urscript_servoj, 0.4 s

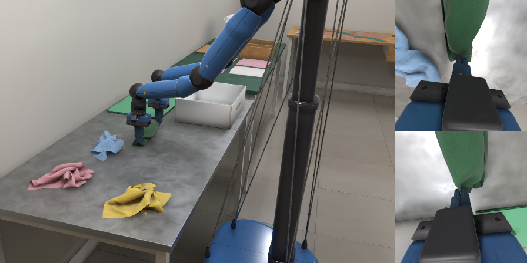R joints -11 26 51 0 -77 -79, 563 -127 838, -1 -1 -100, 100 -1 -1, 4. L joints -11 26 50 0 -76 -79, 564 121 837, 0 0 -100, -100 0 0, 2. Torso joints 817. Base. Camera -140 1739 1612, 24 -89 -38, -96 -27 4
servoj([-0.1839, 0.4543, 0.8823, -0.0040, -1.3451, -1.3799]) # right
rq_move(243) # right
servoj([-0.1930, 0.4606, 0.8674, -0.0008, -1.3303, -1.3824]) # left
rq_move(250) # left
set_torso([0.817])
set_base([0.000, 0.000, 0.0000])

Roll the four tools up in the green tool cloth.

servoj([-0.1815, 0.4383, 0.9858, 0.0045, -1.4736, -1.3835]) # right
rq_move(239) # right
servoj([-0.1921, 0.4412, 0.9785, 0.0073, -1.4625, -1.3924]) # left
rq_move(252) # left
set_base([0.000, 0.000, 0.0002])
